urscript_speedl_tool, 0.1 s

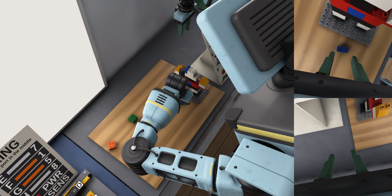R 125 804 904, 0 100 0, -63 0 -78, 41. L 97 959 616, 14 96 25, 88 -1 -47, 42. Base. Camera 1741, -5 83 55, 100 6 0

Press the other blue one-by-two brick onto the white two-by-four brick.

speedl(in_tool([-0.005, 0.003, 0.003, 0.00, 0.00, 0.00]), a=5) # right
rq_move(161) # right
speedl(in_tool([0.033, -0.006, 0.014, 0.00, 0.00, 0.00]), a=5) # left
rq_move(159) # left
set_base([0.000, 0.000, 0.00])
